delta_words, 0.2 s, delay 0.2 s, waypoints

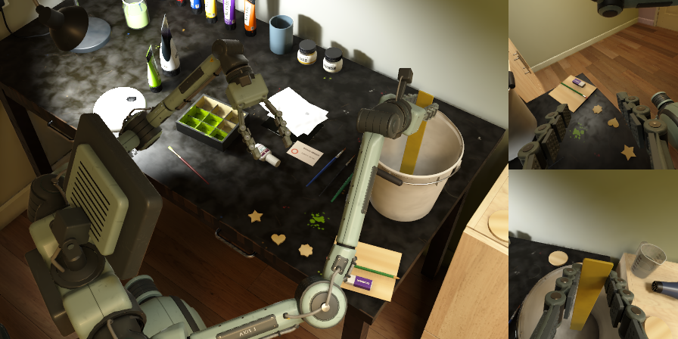R 331 941 963, 54 49 69, 78 1 -62, 33. L 5 1038 944, 39 50 -78, -90 0 -45, 65. Camera 1274, -2 76 64, 100 3 0

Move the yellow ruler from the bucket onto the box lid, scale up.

R left 3 up 47 near 23 tipaway 4 ccw 5 tipright 1 close 11 L right 0 tipaway 0
